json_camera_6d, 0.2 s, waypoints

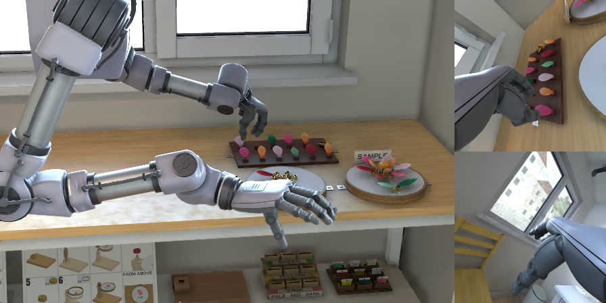R 141 137 1368, 66 74 12, 69 -53 -50, 96, tips 15 -12 123, 26 105 124, 5 106 125, -16 106 122, -40 102 103. L 65 -51 2171, -17 82 54, -72 28 -64, 34, tips 15 -23 124, 23 -71 126, 5 -72 126, -11 -40 66, -27 -38 60. Base. Camera 930, 2 -91 -41
{"right": {"position": [0.141, 0.137, 1.368], "rotation": [0.303, -0.411, 0.860, 0.686, -0.532, -0.496], "gripper": 0.096, "thumb": [0.015, -0.012, 0.123], "index": [0.026, 0.105, 0.124], "middle": [0.005, 0.106, 0.125], "ring": [-0.016, 0.106, 0.122], "little": [-0.040, 0.102, 0.103]}, "left": {"position": [0.065, -0.051, 2.171], "rotation": [0.675, 0.499, -0.543, -0.718, 0.275, -0.640], "gripper": 0.034, "thumb": [0.015, -0.023, 0.124], "index": [0.023, -0.071, 0.126], "middle": [0.005, -0.072, 0.126], "ring": [-0.011, -0.040, 0.066], "little": [-0.027, -0.038, 0.060]}, "base": [0.000, 0.000, 0.000]}

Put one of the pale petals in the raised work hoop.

{"right": {"position": [0.141, 0.137, 1.368], "rotation": [0.304, -0.402, 0.864, 0.692, -0.529, -0.490], "gripper": 0.096, "thumb": [0.015, -0.012, 0.123], "index": [0.026, 0.105, 0.124], "middle": [0.005, 0.106, 0.125], "ring": [-0.016, 0.106, 0.122], "little": [-0.040, 0.102, 0.103]}, "left": {"position": [0.045, -0.080, 2.235], "rotation": [0.320, 0.520, -0.792, -0.945, 0.114, -0.307], "gripper": 0.034, "thumb": [0.015, -0.023, 0.124], "index": [0.022, -0.071, 0.125], "middle": [0.005, -0.072, 0.126], "ring": [-0.012, -0.040, 0.065], "little": [-0.027, -0.038, 0.060]}, "base": [0.000, 0.000, 0.000]}
